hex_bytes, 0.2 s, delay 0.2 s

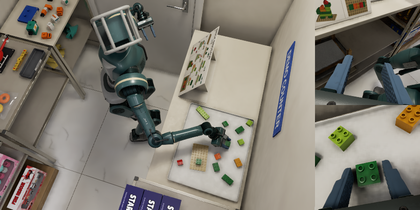R 343 1716 478, 66 71 -23, -32 -1 -95, 45. L -124 1598 1194, 38 47 -80, -90 0 -43, 46. Base. Camera 1741, -4 92 40, 100 5 0

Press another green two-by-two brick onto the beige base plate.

8038047FB8057FC806FF280080080080080080094A800800800
